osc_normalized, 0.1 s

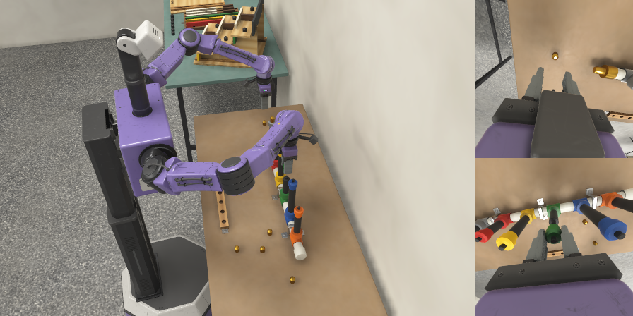R 515 -195 1020, 0 0 -100, -13 -99 0, 30. L 589 320 923, -1 0 -100, -12 -99 0, 40. Base. Camera 93 -1251 2146, 16 71 -69, 97 -26 -4

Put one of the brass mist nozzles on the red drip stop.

[0.000, 0.000, 0.000, 0.000, 0.000, 0.000, 1.00, 0.003, -0.003, -0.075, 0.000, 0.000, 0.000, 0.14, 0.000, 0.000, 0.000]
